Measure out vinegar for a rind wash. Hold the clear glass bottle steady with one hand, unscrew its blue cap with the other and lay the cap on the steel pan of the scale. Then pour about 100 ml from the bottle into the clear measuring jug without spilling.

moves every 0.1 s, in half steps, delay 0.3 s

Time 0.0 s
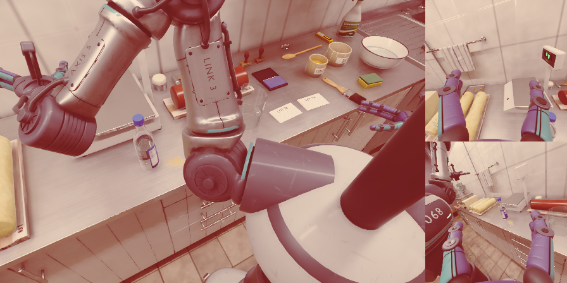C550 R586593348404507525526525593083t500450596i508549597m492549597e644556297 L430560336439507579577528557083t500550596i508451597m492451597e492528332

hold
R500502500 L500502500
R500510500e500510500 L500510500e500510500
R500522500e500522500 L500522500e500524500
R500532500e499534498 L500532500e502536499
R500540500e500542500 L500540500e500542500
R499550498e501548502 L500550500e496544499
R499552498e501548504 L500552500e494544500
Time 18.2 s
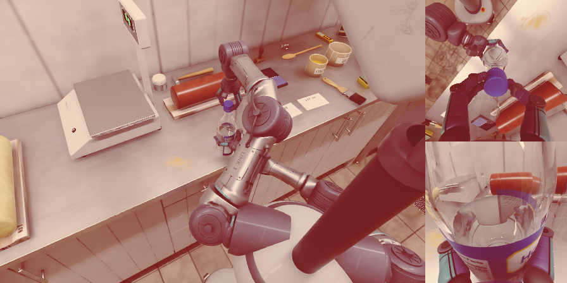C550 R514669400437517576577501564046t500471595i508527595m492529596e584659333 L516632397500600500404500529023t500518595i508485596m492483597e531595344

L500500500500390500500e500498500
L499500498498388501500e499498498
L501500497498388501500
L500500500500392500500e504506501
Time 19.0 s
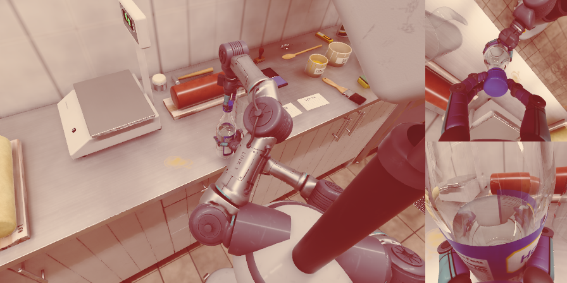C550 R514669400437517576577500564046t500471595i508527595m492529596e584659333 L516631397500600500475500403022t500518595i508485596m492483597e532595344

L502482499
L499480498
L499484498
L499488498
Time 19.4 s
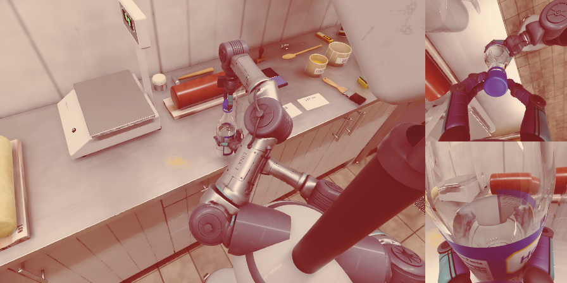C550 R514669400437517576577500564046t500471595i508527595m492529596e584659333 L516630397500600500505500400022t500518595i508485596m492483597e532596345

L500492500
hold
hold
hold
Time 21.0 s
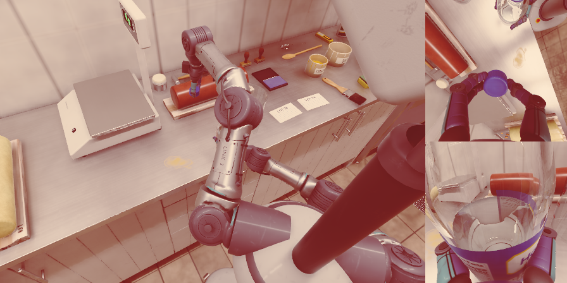C550 R514669400437517576577500564054t500467595i508531595m492532596e584659333 L487624404493599513482511402022t500518595i508485596m492483597e515593350

Rt500491500i500516497m500509500 L406538521516534524500
R501498497i500512497m500505500 L410546520516534524500
R509496489 L414556519514532525500
R519494475i500501500 L417562517512530526500e446520508
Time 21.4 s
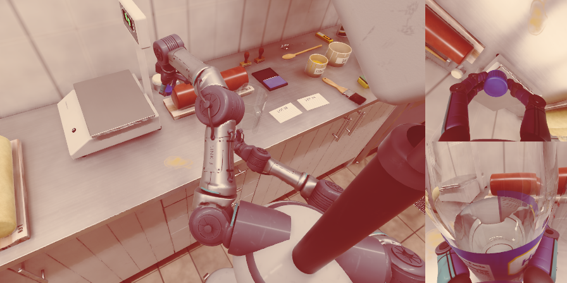C550 R514669400437517576577500564079t500455595i508546596m492544597e584659333 L466628409484595528456518412022t500518595i508485596m492483597e505594352

R536490455i500497502 L424566517509526522500
R554486439i500493503 L430566518507520517500
R572484434i500492503 L448564516505510509500
R582484439500502500500i500494502e591518470 L467560515
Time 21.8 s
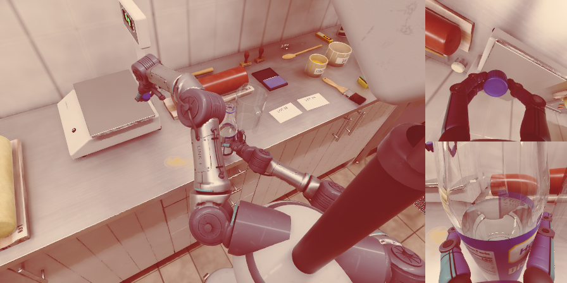C550 R516668396437517576577500564083t500450596i508558593m492549596e592661332 L445642413475587543431515429022t500518595i508485596m492483597e491599355

R593484454500506500500 L483546512501500502500
R599486467500508500500 L492532509
R603488474501510502500 L497518505
R604488478501510502500 L501510502t500473486i500523489m500525488
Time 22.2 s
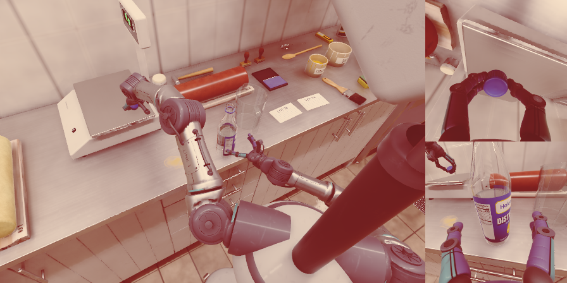C550 R532665383438518577578500563083t500450596i508550596m492549597e611664326 L435655417473584547426513434022t500518595i508485596m492483597e484609357

R602488479500508500500 Lt500490497i500509497m500509497
R602488479500508500500e575478439 Lt500501500i500500501m500500501
R598490480500508500500e567480433 Li500499500m500499500
R590492480500506500500 L499500498
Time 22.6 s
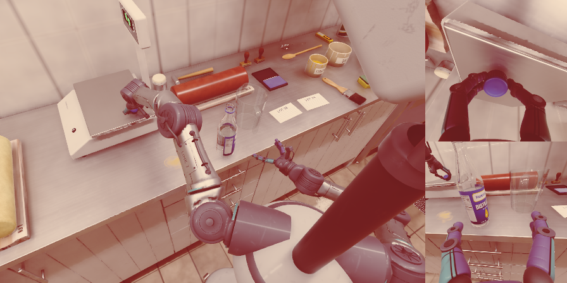C550 R552663378443517580582500558083t500450596i508549596m492549597e625663319 L434659418472584547426512434023t500518595i508485596m492483597e483611358

R569492485 L500502500t500500499i500499499m500500499
R543494491500502500500 L500502500t500502500i500498500m500498500
R520498496 Lt500507500i500491500m500493500
R506500500 Lt500510501i500490500m500491500
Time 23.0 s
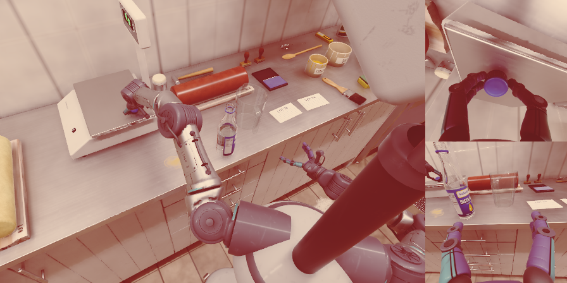C550 R574660374448517583585500553083t500450596i508549596m492549597e642656304 L435659418473584547426513434027t500520595i508482597m492481597e483611358

Lt500507501m500493500
L500500500t500503501m500497500
hold
Lt500499500
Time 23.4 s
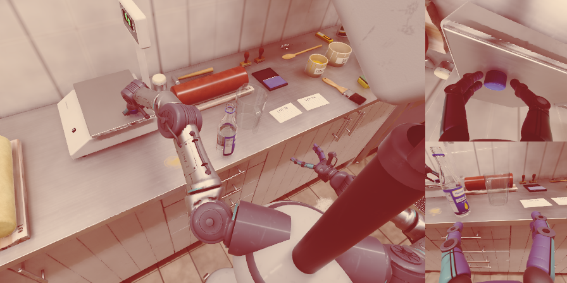C550 R578660373448517584585500553083t500450596i508549596m492549597e644654302 L435659418473584547426513434039t500526596i508476597m492476597e483611358

hold
hold
R500500500
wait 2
L504486492
L511472482499500498500t500502500i500498500m500498500
L529456466498496488500t500505500i500495500m500495500
L547448456498488473500t500509500i500492500m500491500
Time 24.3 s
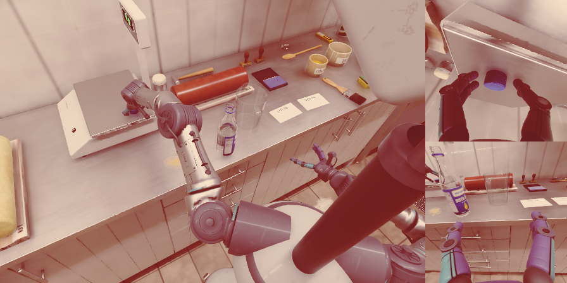C550 R578660373448517584585500553083t500450596i508549596m492549597e643654302 L435659418473584547426512434045t500528596i508472597m492472597e484610358

L557460455497480457500t500511500i500489500m500489500e517442467
L559480461495476445500t500512500i500488500m500488500
L556494466494474439500t500512500i500488500m500488500
L554502471494474439500t500510500i500490500m500490500
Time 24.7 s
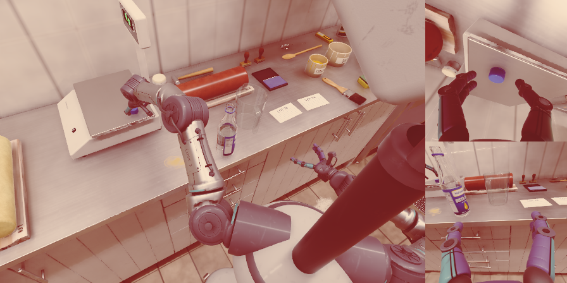C550 R578660373448517584585500553083t500450596i508549596m492549597e643655302 L442650411481587545432521430056t500534596i508467597m492467597e488598353

L554506471496474439500
L554506471496472439500
L554506471494472439500m500499500
L554506473494474439500e476486476
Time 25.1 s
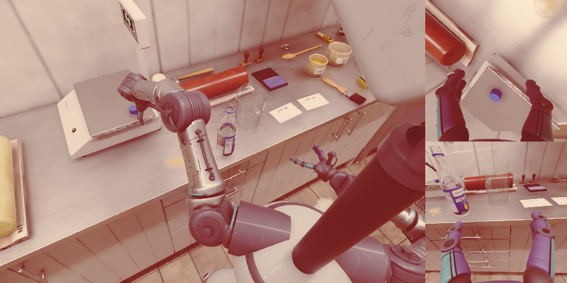C550 R578660373448517584585500553083t500450596i508549596m492549597e643655302 L453649404508591541457540419083t500547597i508453597m492453597e488595350

L554508473496474439500
L556510472496474439500
L557512474496474439500
L558512478496474439500
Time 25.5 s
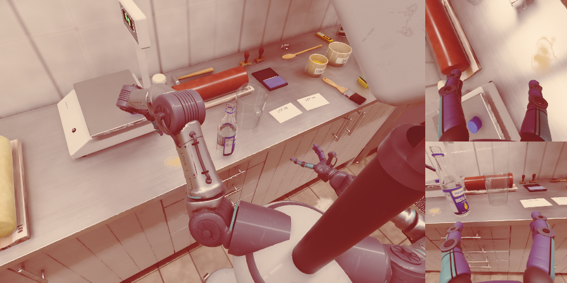C550 R578660373448517584585500553083t500450596i508549596m492549597e643654302 L467651398543579543500548412083t500550596i508451597m492450597e483591344

L556514478494474439500
L558516478494474439500
L559518480496472439500e472518498
L564522482496474440500
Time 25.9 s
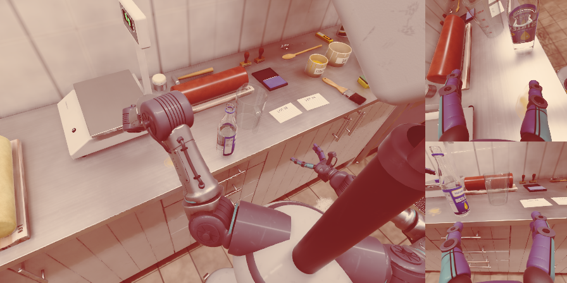C550 R578660373448517584585500553083t500450596i508549596m492549597e643655302 L479653393565556552537537415083t500550596i508451597m492450597e477591340

L574528481495478449500
L580530481496482459500
L565526486497488476500
L544518493
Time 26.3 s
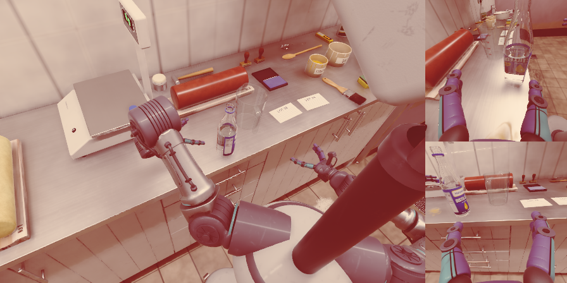C550 R578660373448517584585500553083t500450596i508549596m492549597e643654302 L491656389572530562561515422083t500550596i508451597m492450597e472594340

L522508495
hold
L500500500
hold
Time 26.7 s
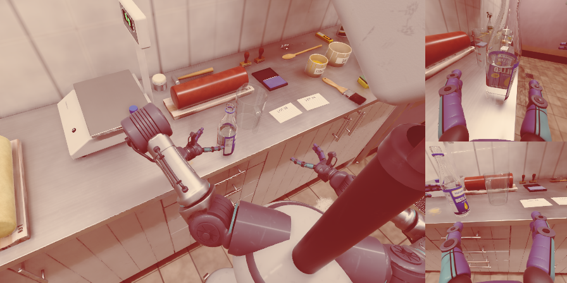C550 R578660373448517584585500553083t500450596i508549596m492549597e643654302 L505662386571518568570500428083t500550596i508451597m492450597e468601342

hold
hold
L506504506
L517508514
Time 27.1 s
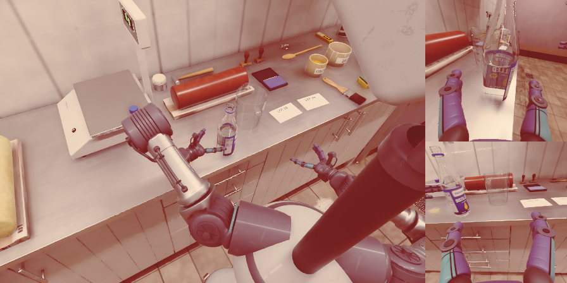C550 R578660373448517584585500553083t500450596i508549596m492549597e643654302 L505662386571518568569500428083t500550596i508451597m492450597e468601343

L531518526
L542524535
L547524542
L547520544t500498500i500502500m500502500
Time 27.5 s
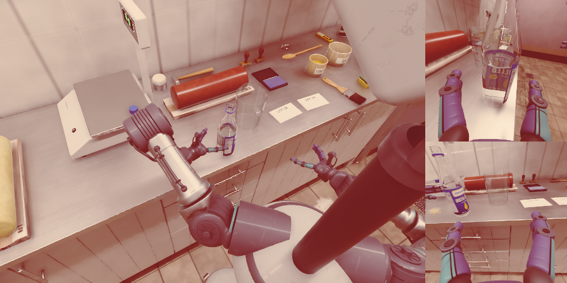C550 R578660373448517584585500553083t500450596i508549596m492549597e643654302 L509664389571518568569500428083t500550596i508451597m492450597e469604345

L538512534t500495500i500505500m500505500
L524508522
Lt500497499i500504499m500503499
L503500501t500500499i500504499m500503499
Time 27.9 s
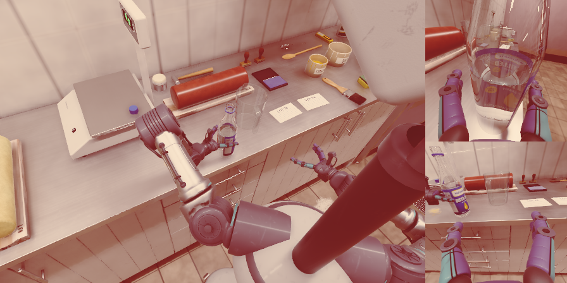C550 R578660373448517584585500553083t500450596i508549596m492549597e643655302 L518668398571518568569500428083t500548597i508453597m492453597e473609352

Lt500502500i500504500m500504500
Li500505500m500505500
L500500500i500506500m500505500
Lm500505500
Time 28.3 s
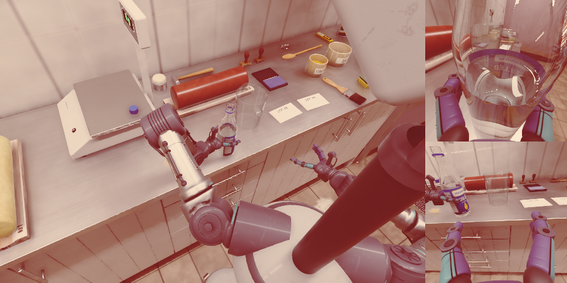C550 R578660373448517584585500553083t500450596i508549596m492549597e643654302 L519669399571518568569500428076t500546596i508459597m492458597e474610353

Li500505500m500505500
Li500505500m500505500
Li500505500m500505500
Li500505500m500505500
Li500505500m500505500
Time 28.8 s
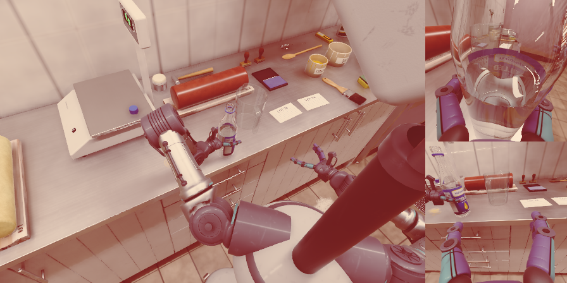C550 R578660373448517584585500553083t500450596i508549596m492549597e643654302 L519669399571518568569500428072t500548596i508465597m492463597e474610353

Li500505500m500505500
Li500505500m500505500
Li500502500m500505500
Lt500489502i500506500m500506500
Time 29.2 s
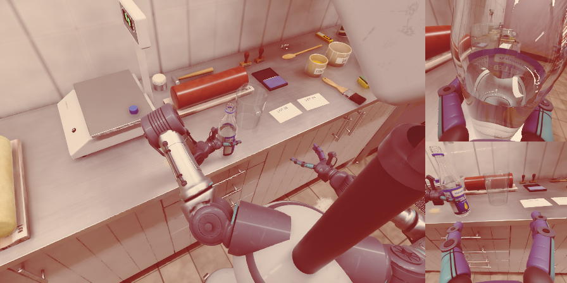C550 R578660373448517584585500553083t500450596i508549596m492549597e643654302 L519669399571518568569500428066t500548596i508471597m492470597e474610353

Lt500470501i500518497m500518497
Lt500455494i500530491m500529491
Lt500457490i500534487m500534487
Li500538483m500538483
Lt500465488
hold
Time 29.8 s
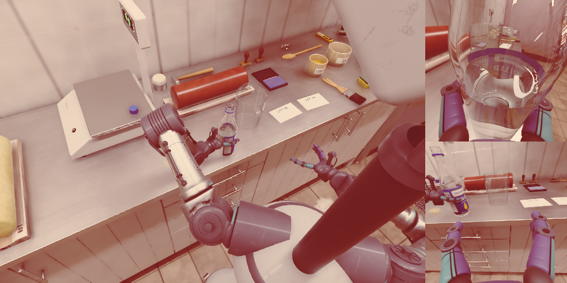C550 R578660373448517584585500553083t500450596i508549596m492549597e643655302 L519669399571518568569500428051t500535597i508473597m492472597e474610353

hold
hold
hold
hold
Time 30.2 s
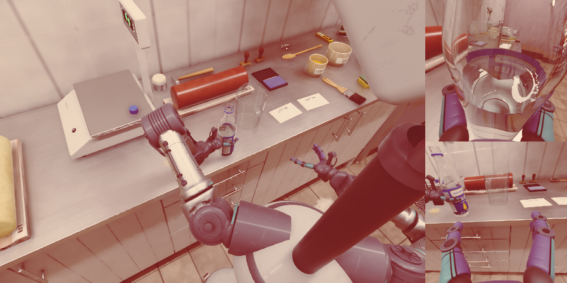C550 R578660373448517584585500553083t500450596i508549596m492549597e643654302 L519669399571518568569500428048t500533595i508475597m492474597e474610353

L496500499
hold
hold
hold
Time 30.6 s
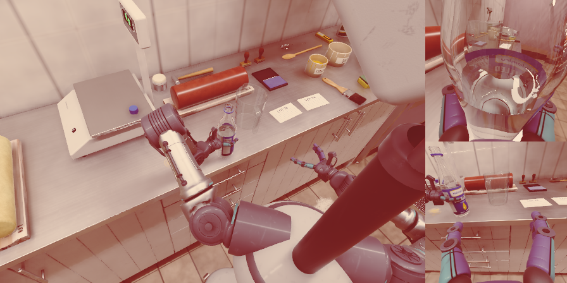C550 R578660373448517584585500553083t500450596i508549596m492549597e643654302 L519669399571518568569500428048t500534595i508475597m492474597e474610353

L496492508
L492484515
L489474524504494507500
L487468527507488515500
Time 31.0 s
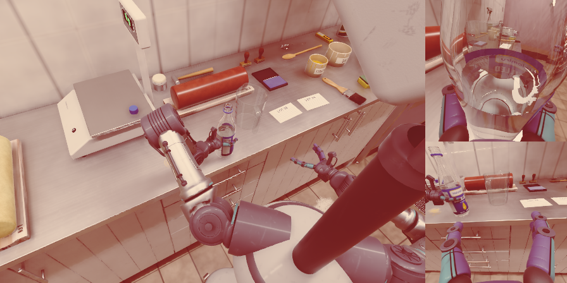C550 R578660373448517584585500553083t500450596i508549596m492549597e643655302 L519669399571518568569500428048t500534595i508475597m492474597e474610353

L489470526507482521500
L491476524508478525500
L490482522508476527500
L492484521506476527500
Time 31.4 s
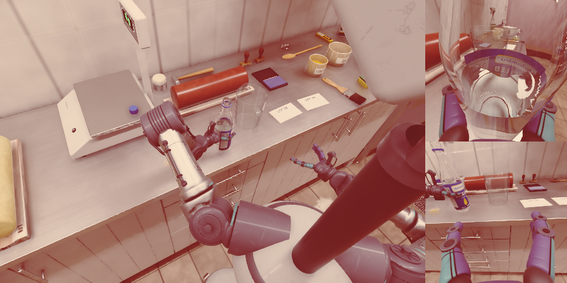C550 R578660373448517584585500553083t500450596i508549596m492549597e643654302 L516664405565520573573507432048t500534595i508475596m492474597e476605351

L492484521507476529500
L492486521509476529500
L491486519508476527500
L492486521508476527500
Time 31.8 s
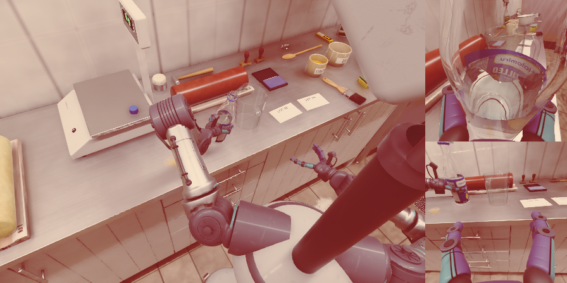C550 R578660373448517584585500553083t500450596i508549596m492549597e643654302 L514661410547527584581525447048t500534595i508475596m492474597e484599352

L492486521506476527500
L492488521506476527500
L490488522508476527500
L490488522508476527500
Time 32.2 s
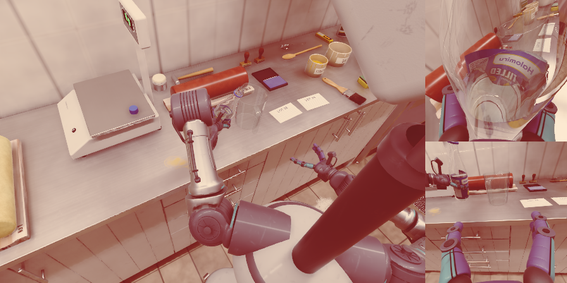C550 R578660373448517584585500553083t500450596i508549596m492549597e643655302 L512659415526529592581545463048t500534595i508476596m492474597e496596353

L490488522506476527500
L492488521507476529500
L493488523509476529500
L491488524508476527500
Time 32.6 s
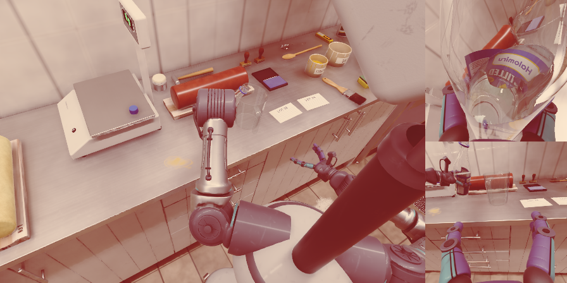C550 R578660373448517584585500553083t500450596i508549596m492549597e643655302 L510657420507527596577560478048t500534595i508476597m492475597e506596353

L491488524508476527500
L491488524508476527500
L489488526507480523500
L487488527504484520500
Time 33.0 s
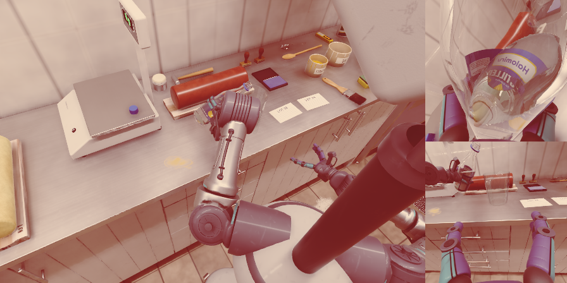C550 R578660373448517584585500553083t500450596i508549596m492549597e643654302 L507655426482519597564577497048t500535595i508476597m492475597e521601354

L489486524502488514500
L491488519
L495492510501498502500
hold
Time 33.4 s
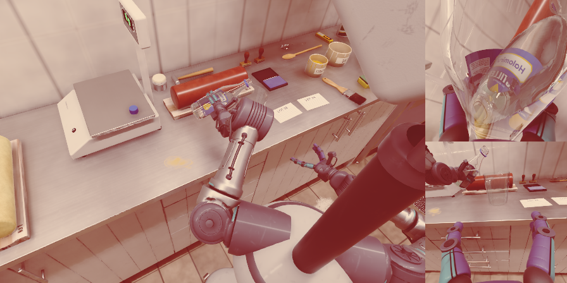C550 R578660373448517584585500553083t500450596i508549596m492549597e643654302 L505653432467510594550586508048t500535595i508476597m492475597e526607355

hold
hold
hold
hold
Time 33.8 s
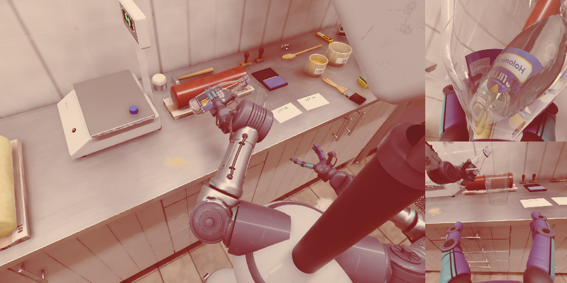C550 R578660373448517584585500553083t500450596i508549596m492549597e643654302 L504652434465509593549587510048t500535595i508476597m492475597e526608356

L501496497
hold
hold
hold
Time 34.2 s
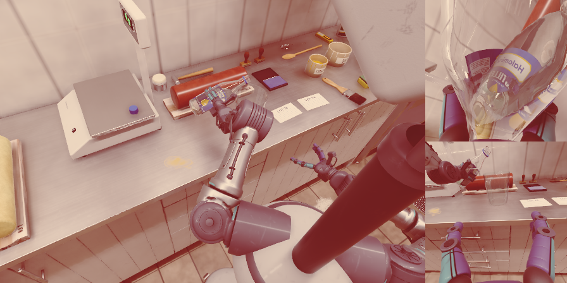C550 R578660373448517584585500553083t500450596i508549596m492549597e643654302 L504652434465509593549587510048t500535595i508476596m492475597e526608356

L497494497498500507500
L492492496496498514500
L490490495494498523500
L488490495492498528500
